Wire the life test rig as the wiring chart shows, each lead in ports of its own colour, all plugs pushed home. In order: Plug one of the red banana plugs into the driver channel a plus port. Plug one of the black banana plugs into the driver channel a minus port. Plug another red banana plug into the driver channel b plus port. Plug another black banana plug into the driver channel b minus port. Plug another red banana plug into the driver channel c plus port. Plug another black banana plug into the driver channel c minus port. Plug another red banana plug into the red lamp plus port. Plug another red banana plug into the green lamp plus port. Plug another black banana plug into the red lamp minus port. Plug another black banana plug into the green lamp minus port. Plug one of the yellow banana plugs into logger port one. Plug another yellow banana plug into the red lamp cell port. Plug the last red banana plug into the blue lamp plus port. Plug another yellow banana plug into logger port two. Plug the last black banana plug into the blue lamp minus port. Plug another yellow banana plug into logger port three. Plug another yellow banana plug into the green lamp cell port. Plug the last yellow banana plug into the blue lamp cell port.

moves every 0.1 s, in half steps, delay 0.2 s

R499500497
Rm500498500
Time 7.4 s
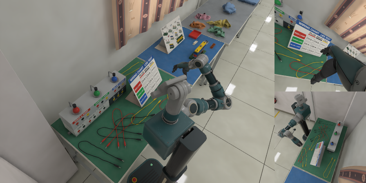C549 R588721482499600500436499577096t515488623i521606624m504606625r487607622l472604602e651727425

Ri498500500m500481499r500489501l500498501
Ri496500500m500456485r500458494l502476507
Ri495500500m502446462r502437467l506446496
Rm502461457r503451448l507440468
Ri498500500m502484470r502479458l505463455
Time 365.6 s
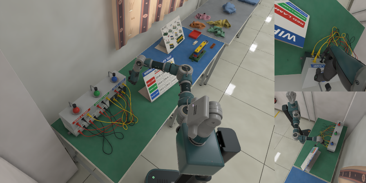C549 R498755506447567552518569430027t516517607i516576608m507544574r490540566l479539560e590700464

hold
R503496497500502500500
R504492499499514504500
R506490502498528506500
R507488504498536508500
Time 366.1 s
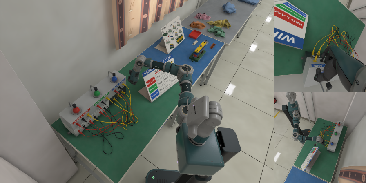C549 R498755506449567554515569429027t516517607i516576608m507544574r490540566l479539560e590700464

R506486506498538508500
R506486506498538508500
R507488504498538506500
R505488504498538506500
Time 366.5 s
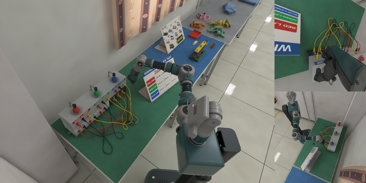C549 R500752509461565565492568427027t516517607i516576608m507544574r490540566l479539560e592700463

R504486506500538506500
R506486508500538506500
R508488509498538506500
R506488508499536504500
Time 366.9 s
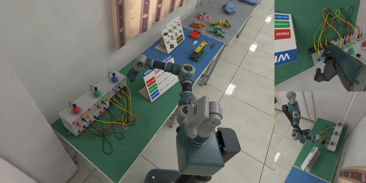C549 R502750511478564573469567432027t516517607i516576608m507544574r490540566l479539560e592699463

R506488508499536504500
R506486508499538504500
R508486509499538504500
R508486509499538504500
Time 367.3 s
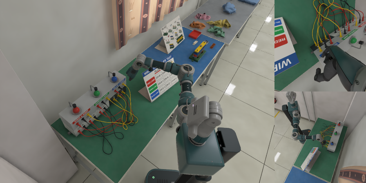C549 R503748513496565576450565442027t516517607i516576608m507544574r490540566l479539560e590699464

R506488508499538504500
R505488510497538503500
R507488511497538501500
R507488511497538501500
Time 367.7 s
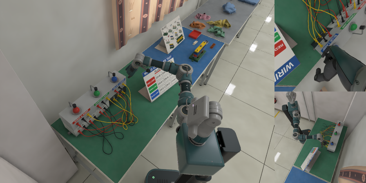C549 R505745516518567572433562459027t516517607i516576608m507544574r490540566l479539560e587700464

R507486511497538503500
R507486511497538503500
R507486511497538503500
R507488511495536503500
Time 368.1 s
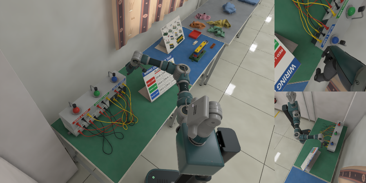C549 R507743518534568565424560475027t516517607i516576608m507544574r490540566l479539560e583700465

R506488513494536504500
R508488513494538504500
R508486513494538504500
R508488513494536504500
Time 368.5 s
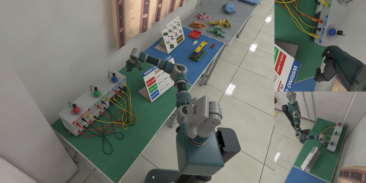C549 R509741521549572549418557497027t516517607i516576608m507544574r490540566l479539560e578701465

R506488513492536504500
R508488513492536506500
R508488513492536506500
R510488514492536506500
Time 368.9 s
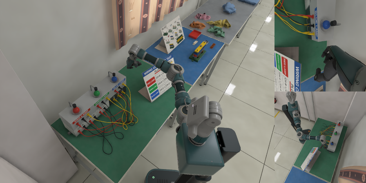C549 R510739523557577530418555515027t516517607i516576608m507544574r490540566l479539560e572701465

R509490511492536506500
R508492509494530506500
R506494506496520505500
R504496501497510503500
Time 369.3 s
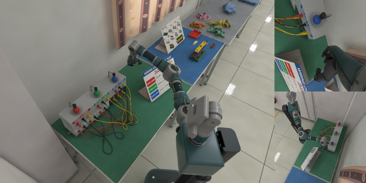C549 R512738525559580514421553530027t516517607i516576608m507544574r490540566l479539560e566701464

hold
R501498496
hold
B500499499
